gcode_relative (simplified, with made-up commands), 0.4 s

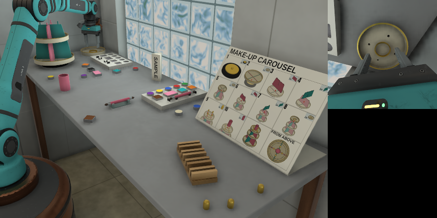R 927 303 51, -1 0 -100, -19 98 0, 68. Base. Camera -443 -1094 516, 76 48 -43, 54 -84 0

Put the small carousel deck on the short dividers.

G91 G1 X0.6 Y0.6 Z-22.7
